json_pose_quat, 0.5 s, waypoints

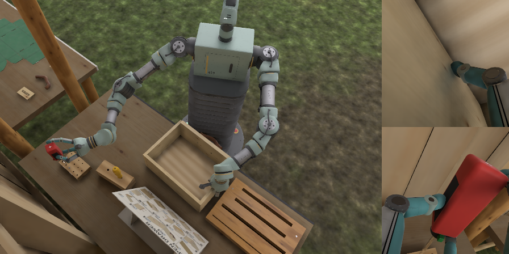R 646 -695 971, 58 -82 -1, -82 -58 1, 83, tips 0 -7 139, 63 43 147, -50 41 150. L 620 74 809, 0 -1 -100, -53 -85 1, 7, tips 0 16 146, 4 -8 143, -5 -8 142. Base. Camera 1082 -9 2141, -51 -7 -86, -17 99 2
{"right": {"position": [0.646, -0.695, 0.971], "rotation": [0.327, 0.632, -0.324, 0.623], "gripper": 0.083, "thumb": [0.000, -0.007, 0.139], "index": [0.063, 0.043, 0.147], "middle": [-0.050, 0.041, 0.150]}, "left": {"position": [0.620, 0.074, 0.809], "rotation": [0.005, 0.961, -0.277, 0.004], "gripper": 0.007, "thumb": [0.000, 0.016, 0.146], "index": [0.004, -0.008, 0.143], "middle": [-0.005, -0.008, 0.142]}, "base": [0.000, 0.000, 0.000]}

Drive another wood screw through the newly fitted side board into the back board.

{"right": {"position": [0.654, -0.685, 0.957], "rotation": [0.328, 0.632, -0.323, 0.623], "gripper": 0.068, "thumb": [0.000, 0.023, 0.109], "index": [0.039, 0.016, 0.152], "middle": [-0.026, 0.010, 0.150]}, "left": {"position": [0.618, 0.072, 0.807], "rotation": [0.004, 0.961, -0.277, 0.004], "gripper": 0.046, "thumb": [0.000, -0.026, 0.113], "index": [-0.030, 0.018, 0.099], "middle": [0.029, 0.017, 0.100]}}
